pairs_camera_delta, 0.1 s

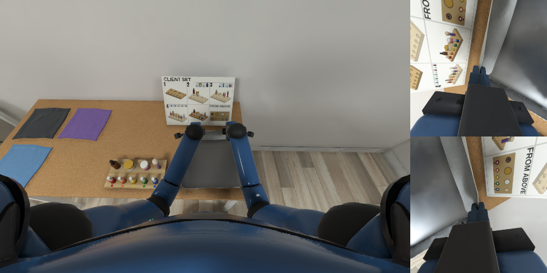R 129 -31 862, -1 -5 100, -2 -100 -5, 5. L -47 -28 860, -1 -6 100, 2 100 6, 4. Base. Head 0 58. Camera 827, 0 -53 -85

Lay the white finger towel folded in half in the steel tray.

R: position x=+1 y=+19 z=+4 rotation rx=+1.8 ry=+0.0 rz=+0.0 grip=-1 | L: position x=+0 y=+19 z=+3 rotation rx=+1.8 ry=-0.2 rz=+0.1 grip=-3 | base forward=+0 left=+0 turn_left=+0.0 | head pan=-0.1 tilt=+0.0
